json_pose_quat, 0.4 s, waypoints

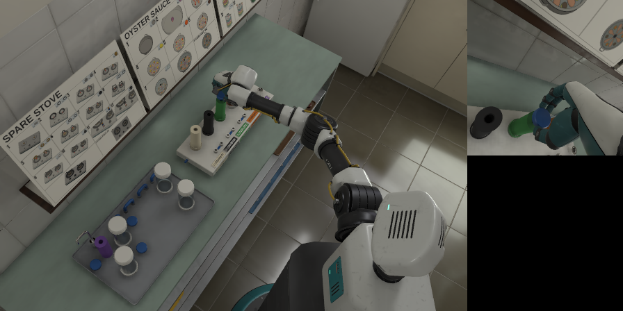R 367 -774 185, 0 0 -100, 57 -82 0, 32, tips 16 23 124, 23 71 125, 6 70 125, -10 43 56, -22 42 51. Base. Camera 379 269 1485, -5 -51 -86, -100 -4 8
{"arm": {"position": [0.367, -0.774, 0.185], "rotation": [0.002, 0.955, 0.298, -0.001], "gripper": 0.032, "thumb": [0.016, 0.023, 0.124], "index": [0.023, 0.071, 0.125], "middle": [0.006, 0.070, 0.125], "ring": [-0.010, 0.043, 0.056], "little": [-0.022, 0.042, 0.051]}, "base": [0.000, 0.000, 0.000]}

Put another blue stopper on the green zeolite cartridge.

{"arm": {"position": [0.366, -0.773, 0.181], "gripper": 0.017, "thumb": [0.016, 0.031, 0.122], "index": [0.023, 0.067, 0.125], "middle": [0.006, 0.068, 0.124], "ring": [-0.010, 0.043, 0.055]}}
